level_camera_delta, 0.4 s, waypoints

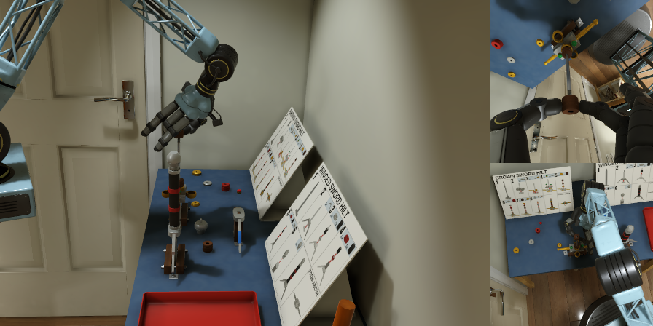R -181 507 1465, -47 84 26, -62 -10 -78, 25, tips 0 -27 158, 30 95 176, 0 22 160, -30 100 175. Camera 791, 2 37 93, 100 -4 0

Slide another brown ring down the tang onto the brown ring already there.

R500578500500500499485t500503499i500500500m500495498r500501500
